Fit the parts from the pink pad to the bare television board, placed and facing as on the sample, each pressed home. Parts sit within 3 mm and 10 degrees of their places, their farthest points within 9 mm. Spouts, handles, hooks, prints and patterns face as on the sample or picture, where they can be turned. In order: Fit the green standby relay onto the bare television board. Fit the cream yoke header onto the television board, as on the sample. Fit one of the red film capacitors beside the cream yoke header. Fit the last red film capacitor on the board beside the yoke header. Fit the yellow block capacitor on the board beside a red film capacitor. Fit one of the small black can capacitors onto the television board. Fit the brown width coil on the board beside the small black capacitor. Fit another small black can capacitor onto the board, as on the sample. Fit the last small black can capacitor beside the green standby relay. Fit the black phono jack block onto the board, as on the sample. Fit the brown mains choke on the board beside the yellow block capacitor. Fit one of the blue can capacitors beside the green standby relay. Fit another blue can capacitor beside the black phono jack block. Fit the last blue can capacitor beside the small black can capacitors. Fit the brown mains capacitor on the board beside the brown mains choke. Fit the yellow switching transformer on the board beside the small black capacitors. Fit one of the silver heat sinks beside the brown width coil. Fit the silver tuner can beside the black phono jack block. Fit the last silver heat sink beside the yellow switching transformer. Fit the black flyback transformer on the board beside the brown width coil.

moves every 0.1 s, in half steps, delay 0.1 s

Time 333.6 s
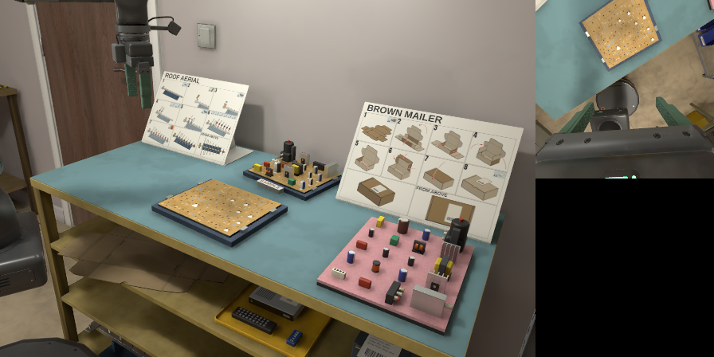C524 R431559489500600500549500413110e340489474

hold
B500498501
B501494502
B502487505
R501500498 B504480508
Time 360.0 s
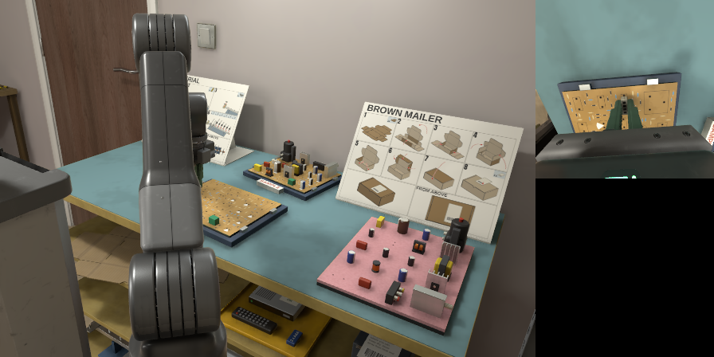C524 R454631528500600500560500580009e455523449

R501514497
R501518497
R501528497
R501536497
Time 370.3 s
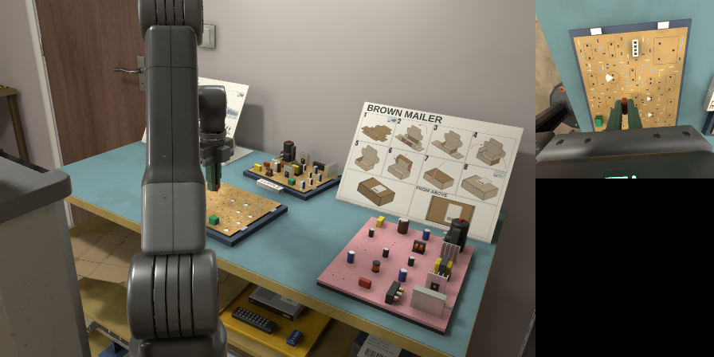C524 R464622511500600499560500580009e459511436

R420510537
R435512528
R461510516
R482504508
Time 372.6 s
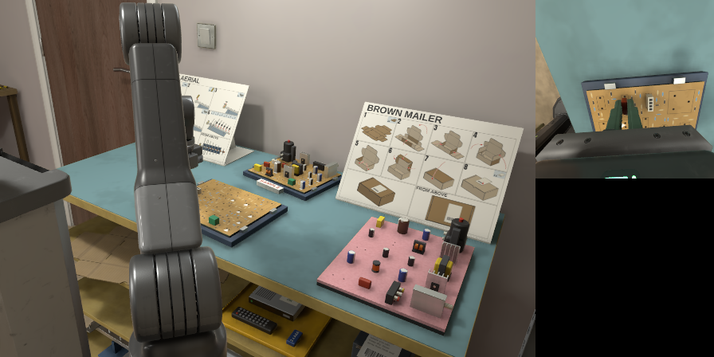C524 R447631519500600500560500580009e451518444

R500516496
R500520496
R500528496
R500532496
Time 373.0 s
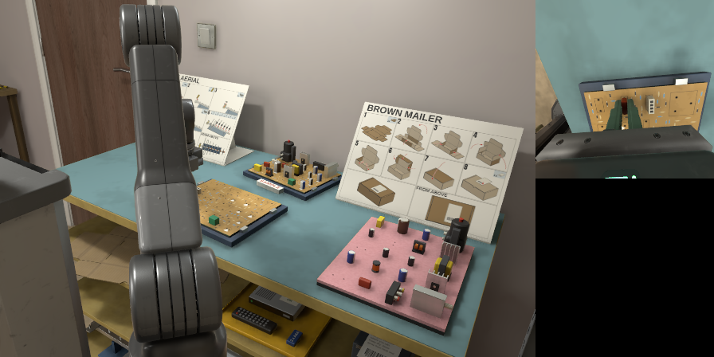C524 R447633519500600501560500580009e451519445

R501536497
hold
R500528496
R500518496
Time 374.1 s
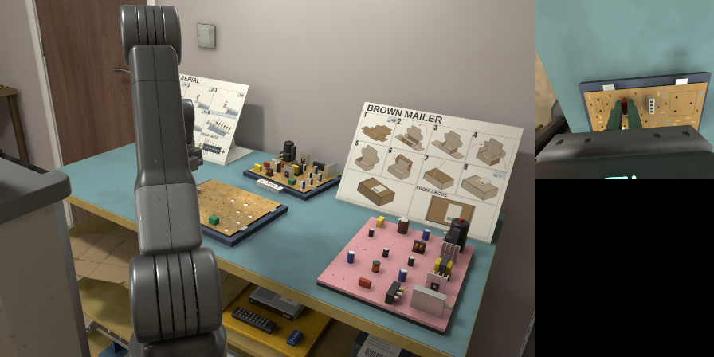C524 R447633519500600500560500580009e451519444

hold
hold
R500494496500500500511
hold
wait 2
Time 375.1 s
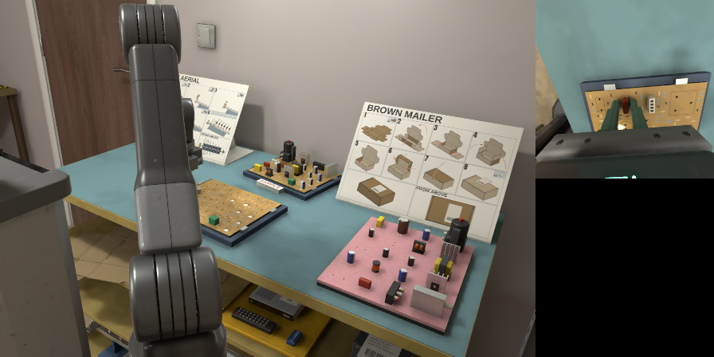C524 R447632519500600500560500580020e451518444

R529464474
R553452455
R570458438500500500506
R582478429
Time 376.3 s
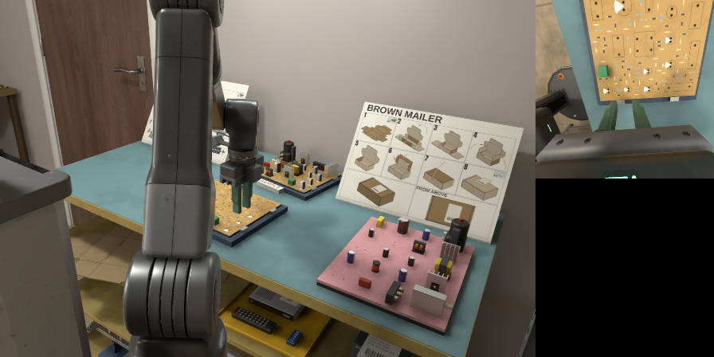C524 R491623482499600500558500581026e472500419

R585498427500498500500
R584498426500498500500
R584500426
R585500427499496498500
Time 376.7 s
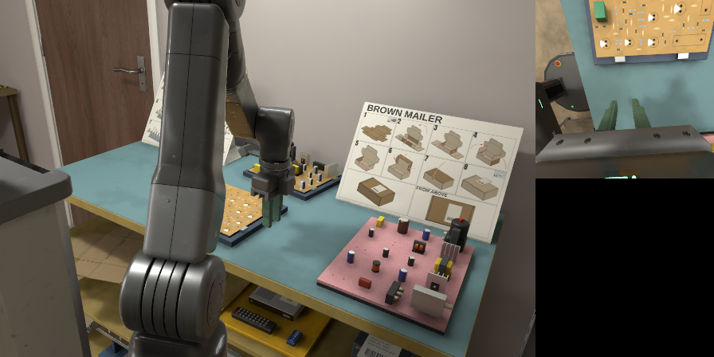C524 R511623464499600500557500582026e481496410

R585498427
R585498427
R585500427499498498500
R585500427
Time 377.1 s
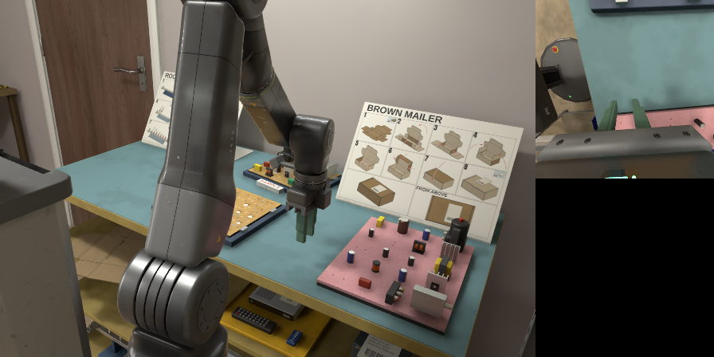C524 R529623449500600500555500583026e488495404

R585502427
R585506427
R577510434500498500500
R567514445
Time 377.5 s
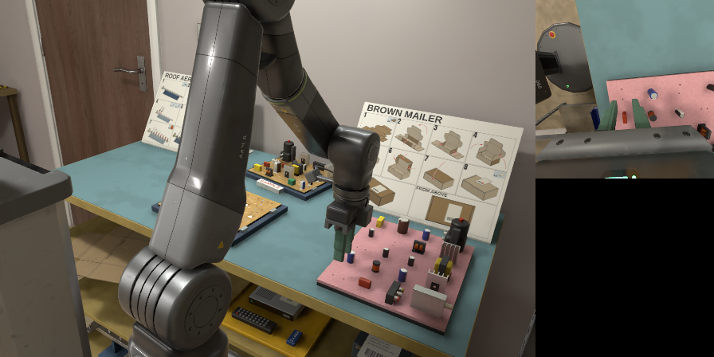C524 R545624436500600500555500584026e494496401

R549514460
R528510477
R511502491
hold
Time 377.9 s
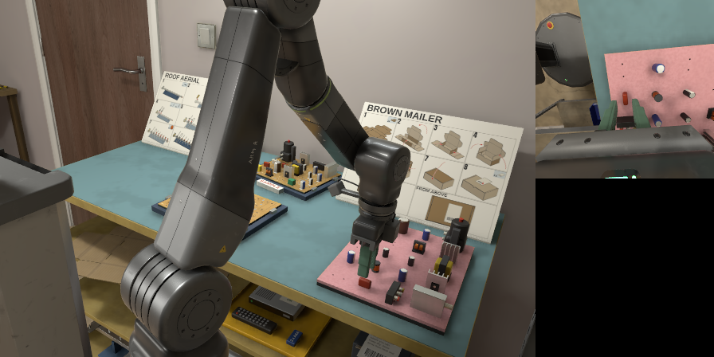C524 R554627428499600500554500584026e501497401

hold
R499500498
hold
R500504500
R498514501
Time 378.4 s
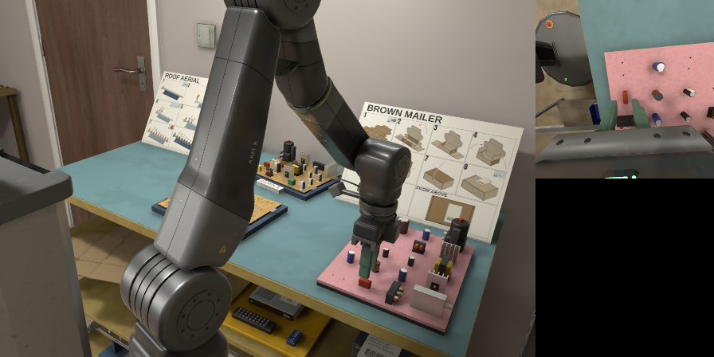C524 R554627428500600500554500584026e501498401

R498528501
R497538499
R500534500
R499522498
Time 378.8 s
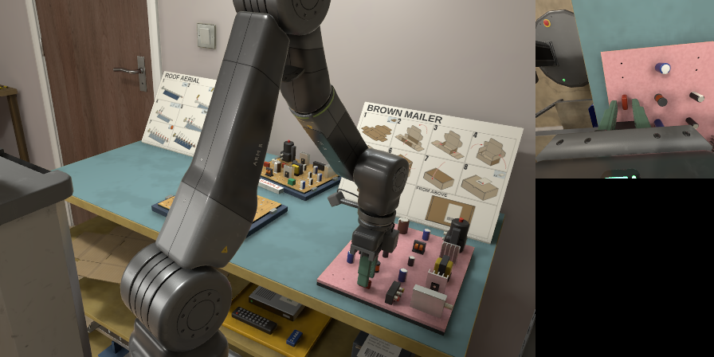C524 R554634428499600500554500584026e506500405

R499508498
R497502499
hold
R497500499499500498493
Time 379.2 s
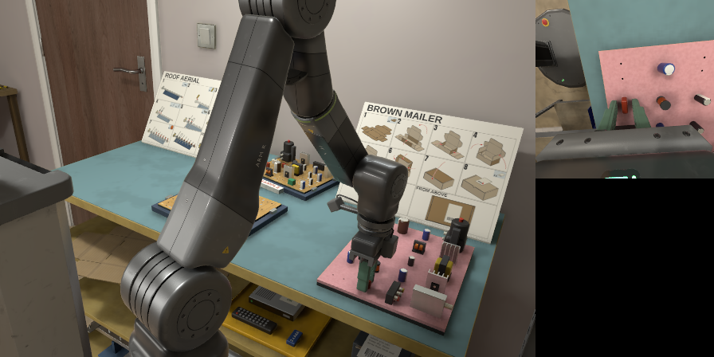C524 R554635428500600500554500584026e506501406

hold
R500498500
R500498500500500500493
R499498498500500500493
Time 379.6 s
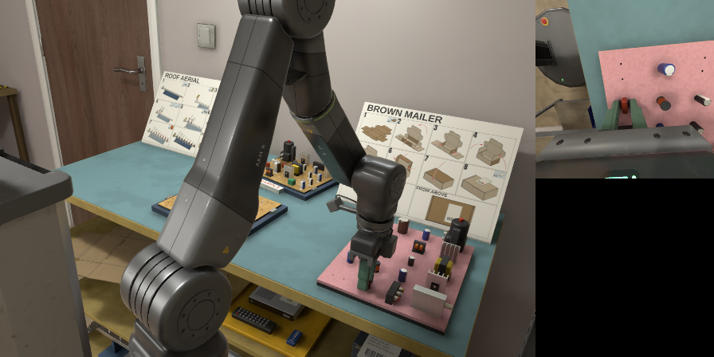C524 R554635428500600499554500584015e506501406

R499500498502500499494
R499500498502500499496
R497500499500500500497
hold
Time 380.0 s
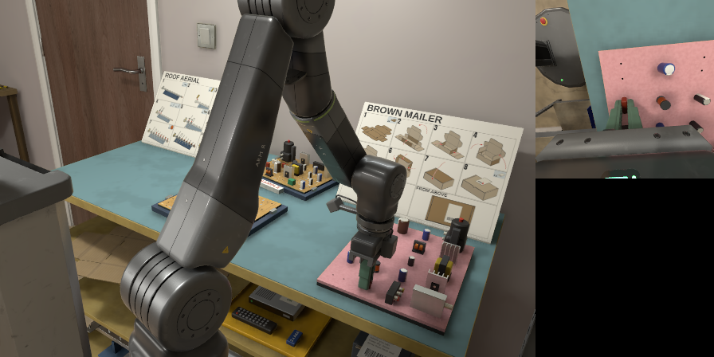C524 R554635428500600500554500584009e506501406

R500500500500500500497
hold
R499500498500500500497
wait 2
R498488501
R497472502
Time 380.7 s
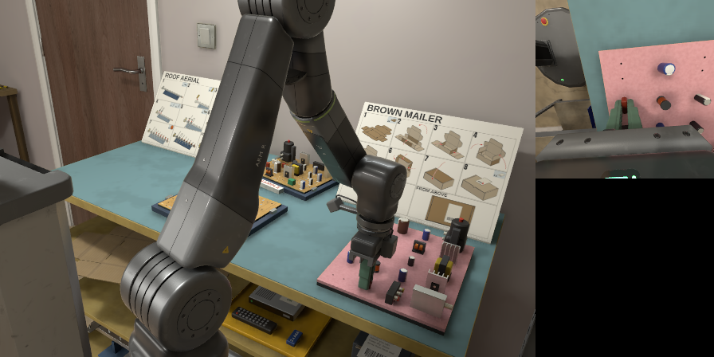C524 R554634428500600500554500584009e506500405

R489448509
R479432519
R457444541
R437468560
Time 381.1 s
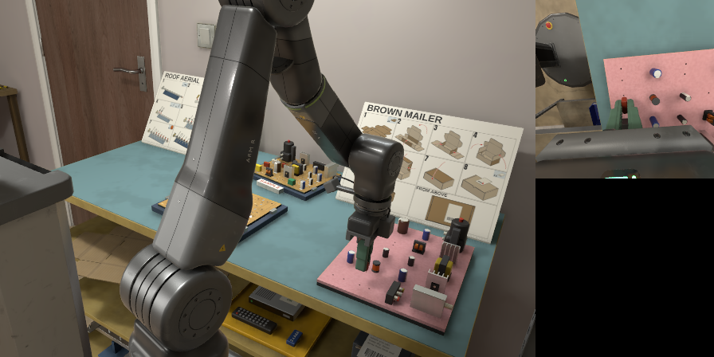C524 R551624431501600500554500584009e499497401

R427486573500502500500
R423496575
R421500576
R420500577501502502500
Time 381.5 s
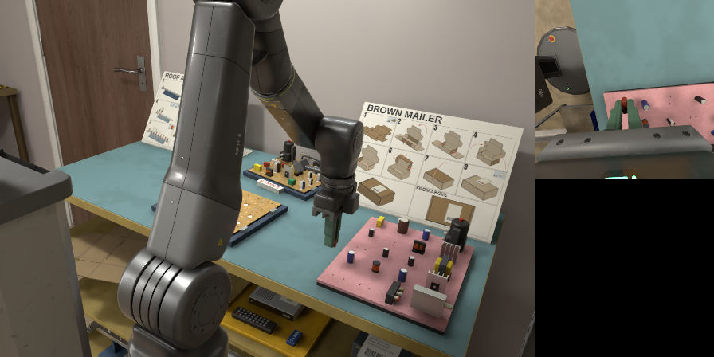C524 R536621447501600500555500584009e490495402

R421500579
R422500578501502502500
R422500578
R422500578501504502500
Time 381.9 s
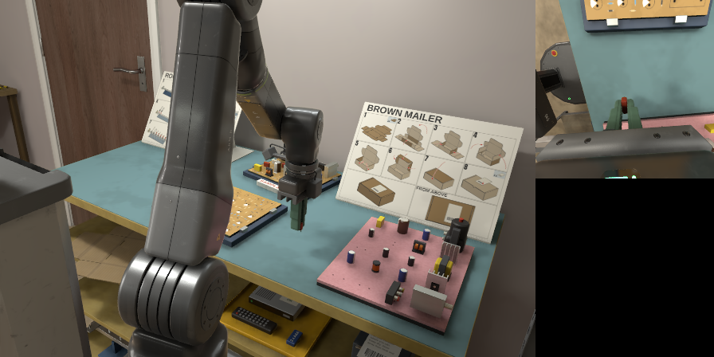C524 R519621463500600500556500583009e484496408

R421502576
R421500576
R422500578502502499500
R422498577502504499500
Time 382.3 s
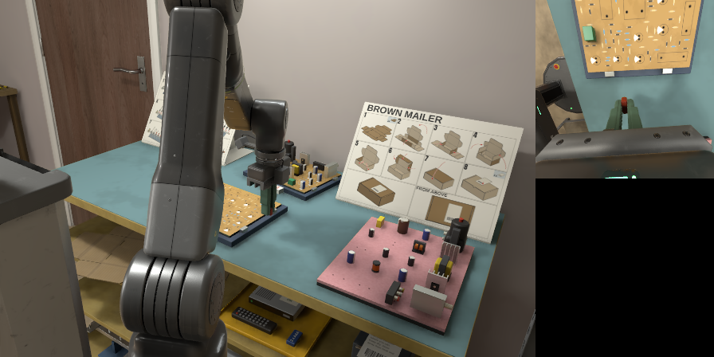C524 R503621480500600500557500582009e478499416

R421500576501504502500
R423500575
R424500576501502502500
R424500576
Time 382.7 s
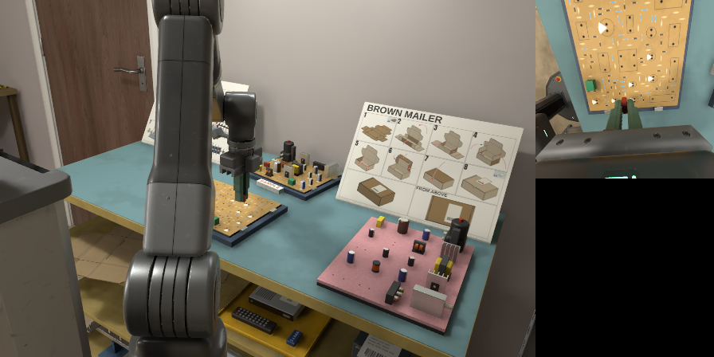C524 R486622496500600500559500581009e471503426

R423504575
R426508571
R435512563500502500500
R449512551
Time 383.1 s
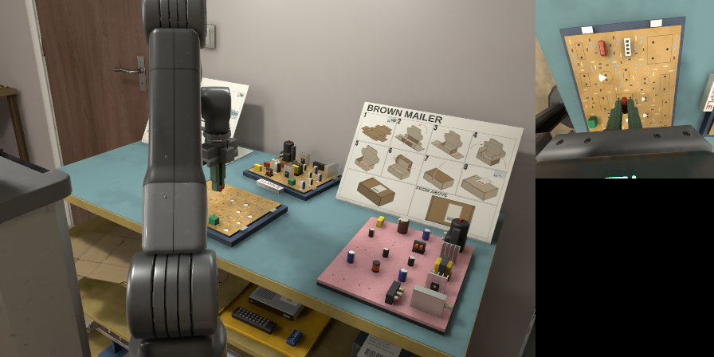C524 R470623513500600499560500580009e464510436

R469508530
R485504514
R495500503
hold
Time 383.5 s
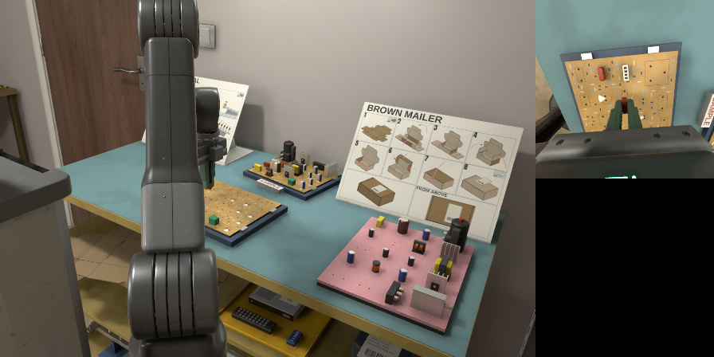C524 R464625519500600499560500580009e460515442

hold
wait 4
R501506497
R502512496
R503520498
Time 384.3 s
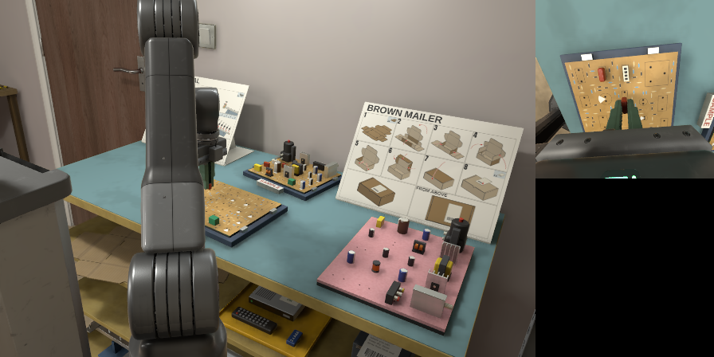C524 R464626519500600499560500580009e460516442

R502524499
R501522497
R501514497503500501500
R501510497
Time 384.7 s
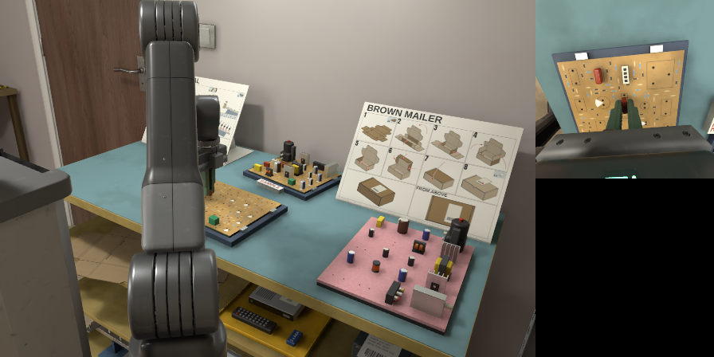C524 R464631519500600500560500580009e459517444

R501510497
R501516497
R501522497
R501530497
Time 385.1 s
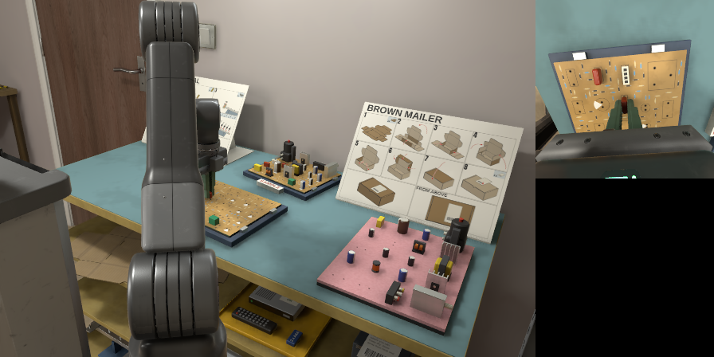C524 R464632519500600501560499580009e459518445

R501534497
R501536497
hold
R501530497498500501500
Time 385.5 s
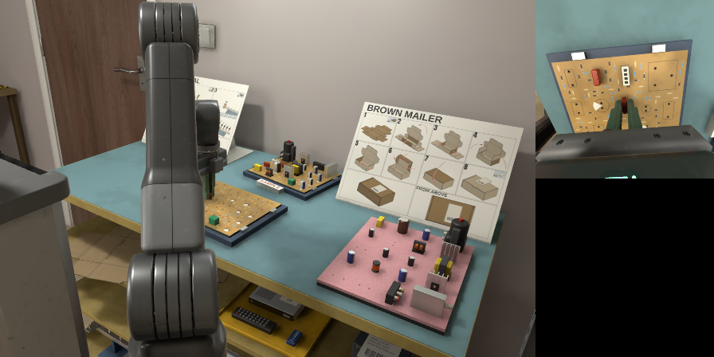C524 R464633519500600501560499580009e459518445

R501520497
hold
R501518497
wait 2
R501508497
R501498497
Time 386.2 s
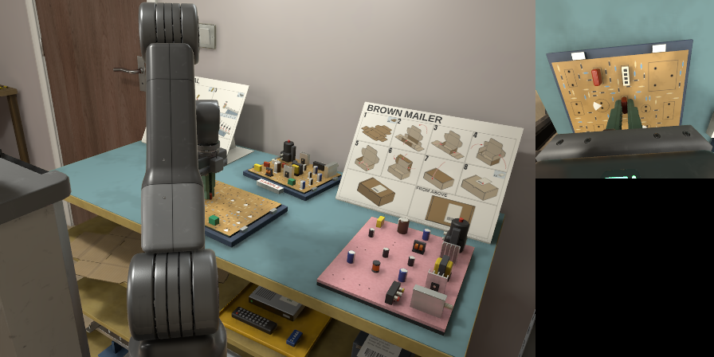C524 R464633519500600501560499580009e459518445

R501496497
hold
hold
R501496497500500500511
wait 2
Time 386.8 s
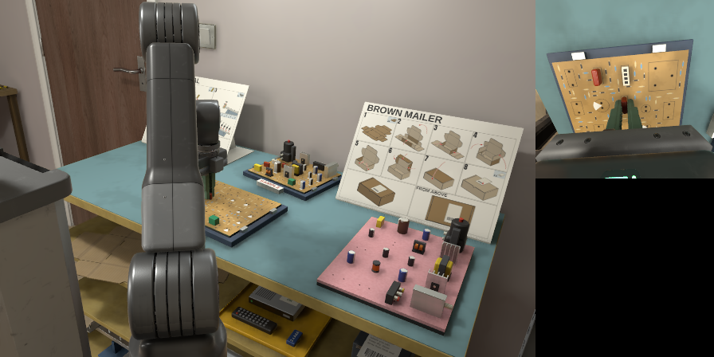C524 R464633519500600500560500580009e459518445

hold
hold
hold
R501492497
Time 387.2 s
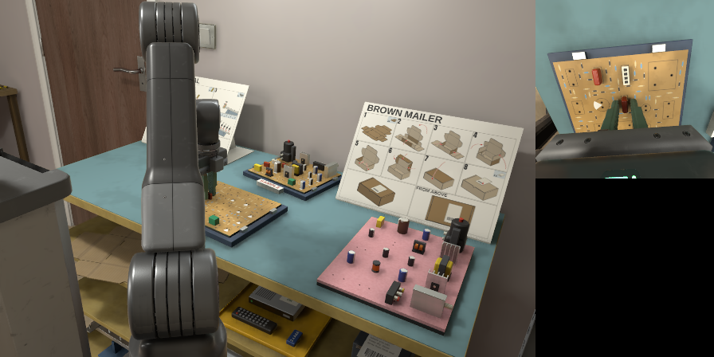C524 R464632519500600500560500580020e459518445

R501480497
R510464497500504500500
R524448493500512500500
R549450485500522500508
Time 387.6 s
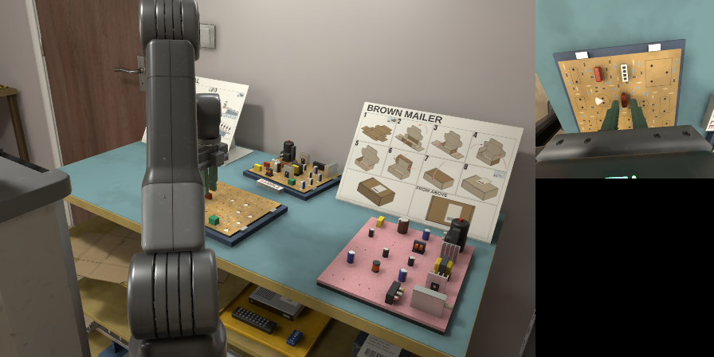C524 R466626518500600500563500577020e461515442

R577470478500532500500
R597490476500536500500
R605498474500536500500
R607498473500538500500
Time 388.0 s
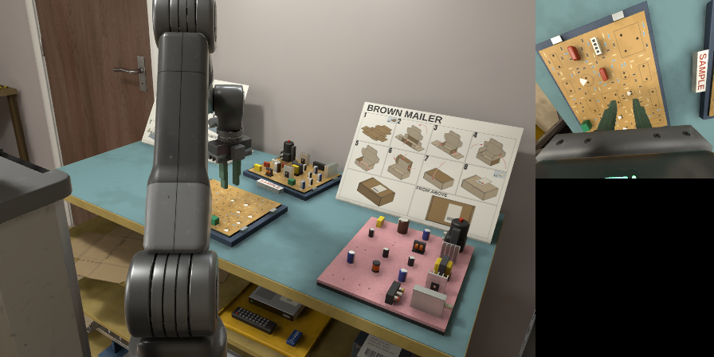C524 R485622514500600500580500560028e470512438

R606500471500538500500
R606500471500536500500
R606498471501536497500
R607498473501538497500
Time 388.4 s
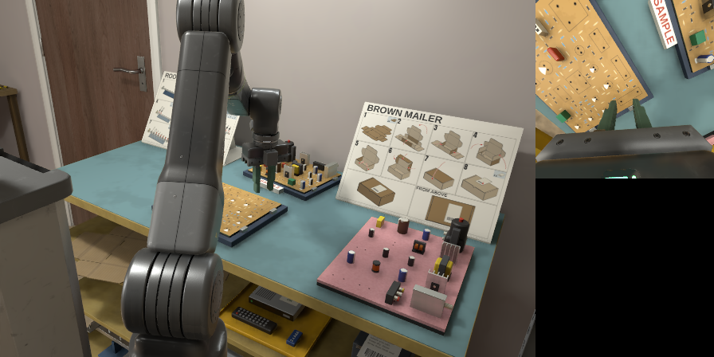C524 R508622508500600500594500535028e481511437

R607498473500538500500
R607498473500536500500
R607498473499536498500
R604500472499536498500
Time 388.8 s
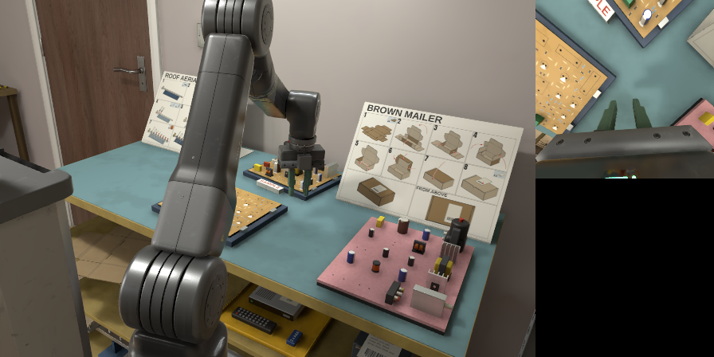C524 R528622504500600500599500512028e489512436

R605500474500536500500
R607498473500538500500
R607498473500538500500
R604502472501536497500
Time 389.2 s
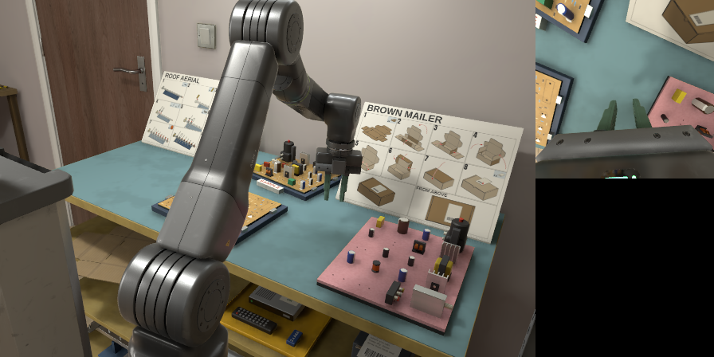C524 R553622497499600500598501481028e503516435

R602506473501536497500
R595510477500536500500
R580514479500536500500
R556512486499532498500
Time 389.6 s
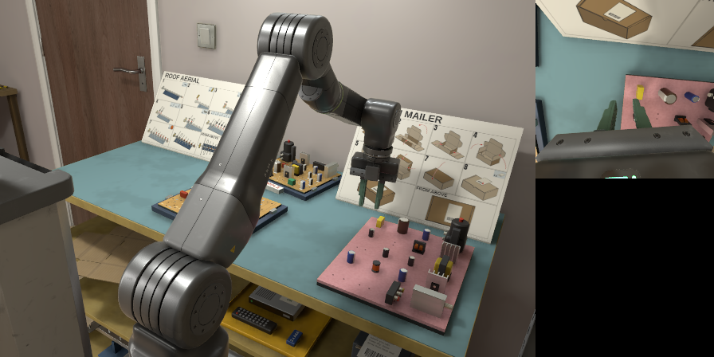C524 R573624492499600500590500456028e515521436

R532506491499522498500
R511502496500512500500
hold
hold
